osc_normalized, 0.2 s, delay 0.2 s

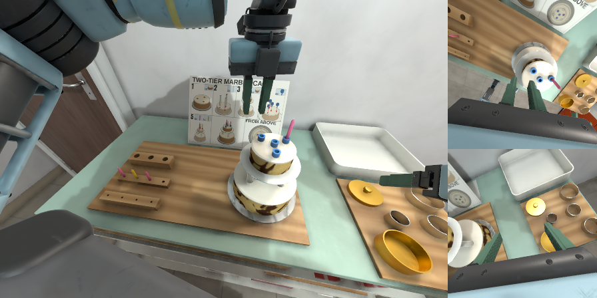R 477 -266 227, 60 0 -80, -1 -100 -1, 88. L 510 68 319, 1 0 -100, 39 -92 1, 23. Base. Head 20 43. Camera 206 28 474, 69 25 -68, 34 -94 0

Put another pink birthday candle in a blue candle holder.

[0.000, 0.000, 0.000, 0.000, 0.000, 0.000, -0.60, -0.073, 0.232, -0.157, 0.000, 0.000, 0.000, 0.58, 0.000, 0.000, 0.000, 0.000, 0.000]
